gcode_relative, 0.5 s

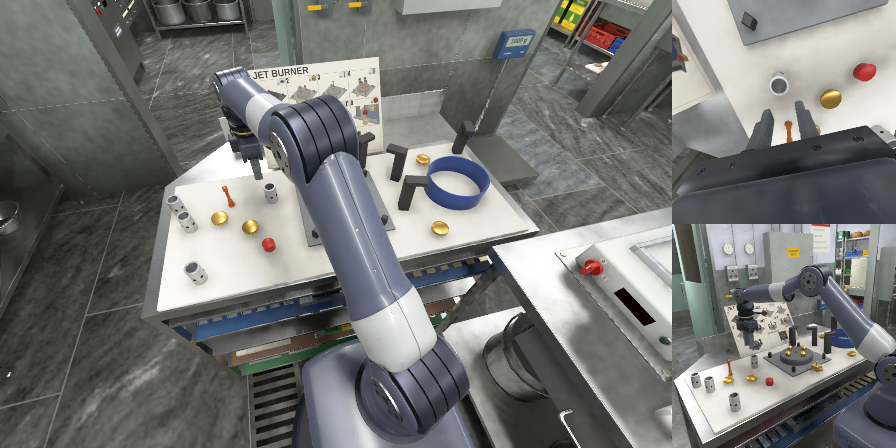R 629 203 139, 0 1 -100, -100 -5 0, 33. Base. Head -14 52. Camera 15 136 647, 60 -15 -79, -24 -97 0

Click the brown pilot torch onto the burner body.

G91 G1 X8.6 Y87.6 Z-10.8 A0.0 B-0.4 C14.0 S32.9
